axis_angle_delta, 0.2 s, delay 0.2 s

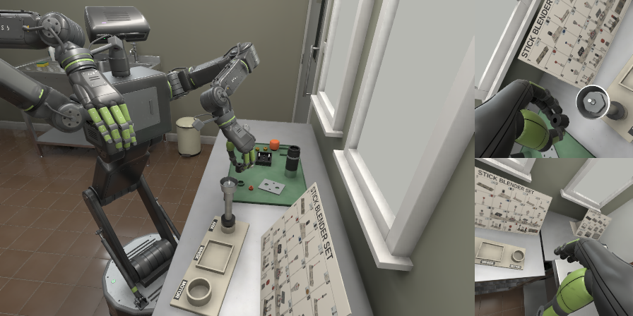R 392 -245 443, 0 0 -100, 100 0 0, 96, tips 15 -12 123, 21 106 124, 4 106 125, -13 107 122, -28 104 102. L 488 90 245, -11 15 -98, -99 -11 9, 16, tips 15 -31 124, 24 -64 125, 6 -62 125, -10 -42 56, -22 -42 51. Base. Camera 953 -516 721, -53 68 -51, 78 63 3

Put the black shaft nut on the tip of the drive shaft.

right position: 0.0 -0.1 0.0
left position: 0.7 -6.1 0.9; rotation: -0.02 -0.02 1.00 12.1; gripper: 0.2; thumb: 0.1 -1.0 -0.2; index: -0.2 0.5 -0.1; middle: 0.0 0.4 -0.1; ring: 0.0 0.0 0.0; little: 0.1 0.1 0.1
base: 0.0 0.0 0.0
